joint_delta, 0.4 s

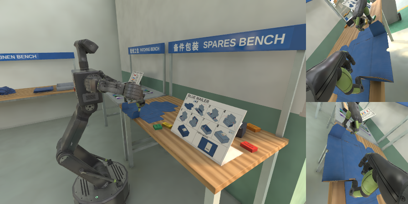R joints 85 64 -110 123 72 -24 3, 389 -130 74, 10 16 -98, 47 86 19, 28, tips 17 18 106, 16 79 109, 6 43 74, -10 40 66, -22 39 60. L joints 81 63 -104 124 64 -27 12, 389 120 74, 11 -15 -98, -50 85 -18, 23, tips 16 -23 105, 16 -79 109, 6 -43 74, -10 -40 66, -21 -39 60. Torso joints 453. Base. Camera -117 -1263 543, 47 83 -31, 86 -50 -3

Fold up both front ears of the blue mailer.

R296402656523091350914501t500499503i500500500m500500500r500500500l500500500 L323391625514159340848506t503507504i500500500m500500500r500500500l500499500 T499 B501500501
